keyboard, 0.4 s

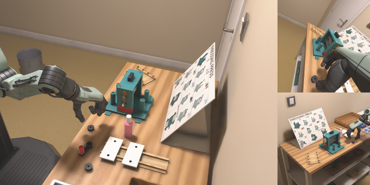R -156 692 742, 2 100 0, 77 -1 64, 50, tips 20 21 149, 30 89 150, 8 91 150, -13 48 79. Camera 774, 3 61 79, 100 -5 0

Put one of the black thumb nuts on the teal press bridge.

> a2 f22 s3 j1 x12 thumb 0 -1 1 index 0 1 1 middle 0 0 1
